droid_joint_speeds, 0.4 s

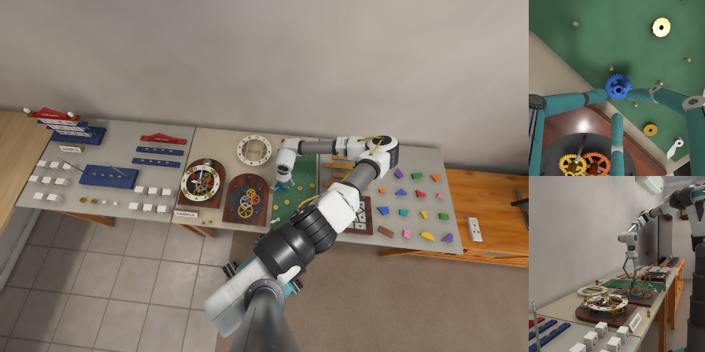R joints 14 83 -48 116 -113 64 64, 297 -376 90, 0 0 -100, -87 49 0, 28, tips 0 -20 199, 17 11 199, -18 11 199. Torso joints 507. Base. Head -39 67. Camera 18 -48 1228, 30 -24 -92, -62 -78 0

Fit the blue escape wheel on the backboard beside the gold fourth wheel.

[-0.01, 0.00, 0.00, 0.00, 0.00, -0.01, 0.00, 0.84, 0.000, 0.000, 0.000, 0.000, 0.000, 0.000, 0.000, 0.000, 0.000, 0.000, 0.000, 0.000, 0.000, 0.00, 0.00]
